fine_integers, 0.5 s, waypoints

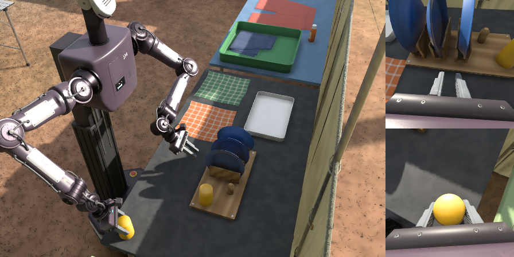R 325 -434 62, 42 25 -87, 52 -86 0, 56. L 451 -10 95, 72 14 -68, 11 -99 -9, 24. Base. Camera 865 -992 1267, -28 67 -69, 93 37 -2
32453,-43426,6214,-28066,-7803,-7431,5641,45057,-981,9495,-27683,-915,-11884,2351,0,0,0

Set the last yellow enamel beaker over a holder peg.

41778,-34373,13837,-28011,-7782,-7594,4672,45069,-955,9494,-27685,-918,-11889,2351,-2,-1,2
